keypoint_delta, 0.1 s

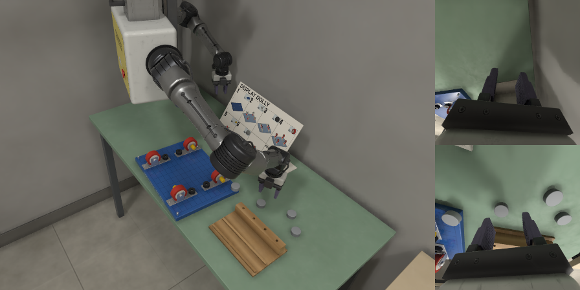R 260 964 904, 0 100 0, 88 1 -47, 53. L 68 904 1557, 0 100 0, 98 0 19, 36. Base. Camera 1052, 4 63 77, 100 -6 0

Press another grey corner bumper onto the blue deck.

R554505473510500512491500484 L500500500
